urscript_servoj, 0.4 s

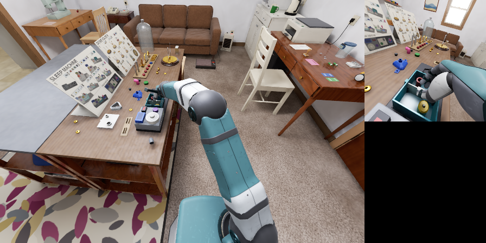R joints -33 46 75 12 39, 674 438 74, 2 46 -89, 100 5 4, 16, tips 15 31 125, 21 62 126, 4 62 126. Torso joints 485. Base. Head 7 50. Camera 17 182 653, 64 8 -76, 12 -99 0
servoj([-0.5756, 0.8025, 1.3090, 0.2082, 0.6815])
rq_move(213)
set_thumb([0.015, 0.031, 0.125])
set_index([0.021, 0.062, 0.126])
set_middle([0.004, 0.062, 0.126])
set_torso([0.485])
set_base([0.000, 0.000, 0.0000])
set_head([0.1176, 0.8653])

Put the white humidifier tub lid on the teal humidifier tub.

servoj([-0.5744, 0.7605, 1.2867, 0.2734, 0.6806])
set_base([0.000, 0.000, -0.0003])
set_head([0.1201, 0.8648])
